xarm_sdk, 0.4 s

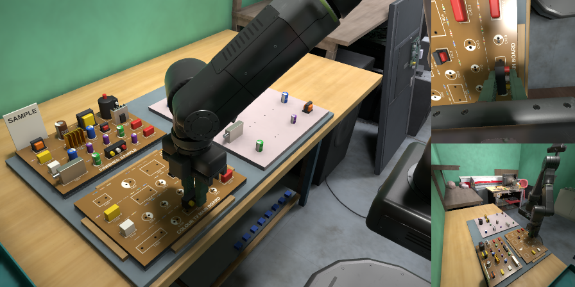R 430 347 821, 0 0 -100, -100 1 0, 20. Camera 112 680 1291, 50 -62 -60, -77 -64 1
arm.set_servo_cartesian([429.8, 346.5, 820.7, 179.9, -0.1, -90.6])
arm.set_gripper_position(151)

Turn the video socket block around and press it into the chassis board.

arm.set_servo_cartesian([429.3, 345.8, 818.5, 179.9, 0.0, -90.6])
arm.set_gripper_position(0)
